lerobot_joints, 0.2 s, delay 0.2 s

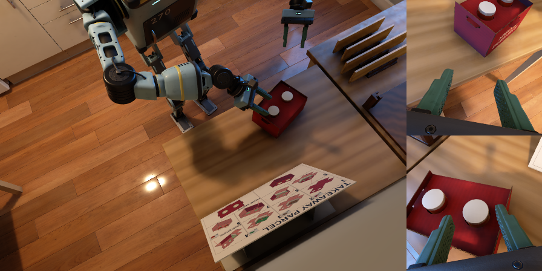R joints 117 21 -105 89 -126 37 54, 645 23 129, 61 48 -63, 62 -79 0, 54. L joints 75 74 -54 118 -93 43 -9, 522 272 136, 53 -56 -64, -73 -69 0, 54. Torso joints 433. Base. Camera 963 -375 1038, -37 16 -91, 61 79 -11
{"right_j1.pos": 117.5, "right_j2.pos": 20.6, "right_j3.pos": -104.9, "right_j4.pos": 89.4, "right_j5.pos": -126.2, "right_j6.pos": 36.9, "right_j7.pos": 53.8, "right_grip.pos": 49, "left_j1.pos": 75.1, "left_j2.pos": 73.6, "left_j3.pos": -54.3, "left_j4.pos": 117.6, "left_j5.pos": -93.0, "left_j6.pos": 43.4, "left_j7.pos": -9.0, "left_grip.pos": 49, "t1.pos": 433.0, "forward.pos": 0.0, "left.pos": 0.0, "turn_left.pos": 0.0}

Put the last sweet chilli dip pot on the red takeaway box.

{"right_j1.pos": 122.3, "right_j2.pos": 30.2, "right_j3.pos": -103.9, "right_j4.pos": 105.0, "right_j5.pos": -126.7, "right_j6.pos": 42.3, "right_j7.pos": 57.6, "right_grip.pos": 49, "left_j1.pos": 74.9, "left_j2.pos": 73.5, "left_j3.pos": -54.4, "left_j4.pos": 117.4, "left_j5.pos": -93.0, "left_j6.pos": 43.2, "left_j7.pos": -9.2, "left_grip.pos": 49, "t1.pos": 434.1, "forward.pos": -0.1, "left.pos": 0.0, "turn_left.pos": 0.0}
